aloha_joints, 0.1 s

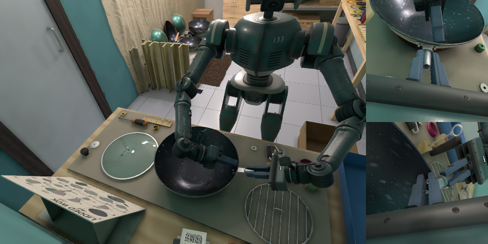R joints 68 12 -69 36 -50 82 12, 560 2 96, -28 86 -42, 17 48 86, 7. L joints 61 29 -63 58 -53 67 -83, 580 68 105, 0 -90 -43, -100 0 -1, 14. Torso joints 351. Base. Camera 1004 55 748, -63 -35 -69, -40 91 -10
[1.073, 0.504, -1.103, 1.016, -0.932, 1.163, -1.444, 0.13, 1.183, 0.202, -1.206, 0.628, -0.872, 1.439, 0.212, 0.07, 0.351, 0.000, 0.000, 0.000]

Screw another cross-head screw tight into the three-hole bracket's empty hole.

[1.071, 0.503, -1.101, 1.016, -0.928, 1.163, -1.441, 0.00, 1.159, 0.226, -1.212, 0.661, -0.799, 1.390, 0.628, 0.04, 0.351, 0.000, 0.000, 0.000]
